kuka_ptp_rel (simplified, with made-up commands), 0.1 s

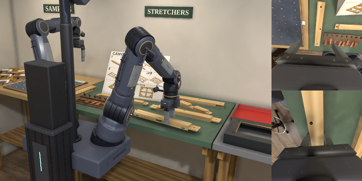R joints -14 -7 -39 127 -29 54 -94, 268 -369 27, 0 -1 -100, 100 -8 0, 45. L joints -16 5 -20 79 -18 94 -6, 400 339 241, 0 0 -100, 0 -100 0, 110. Torso joints 453. Base. Camera -885 -812 560, 84 46 -30, 49 -87 2

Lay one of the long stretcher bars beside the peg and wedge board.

R: PTP_REL {A1 -3.59, A2 -3.00, A3 2.02, A4 0.12, A5 -1.05, A6 4.68, A7 4.18}
R: GRIP(34.7)
L: PTP_REL {A1 -0.03, A2 0.00, A3 0.02, A4 -0.10, A5 -0.01, A6 0.11, A7 0.01}
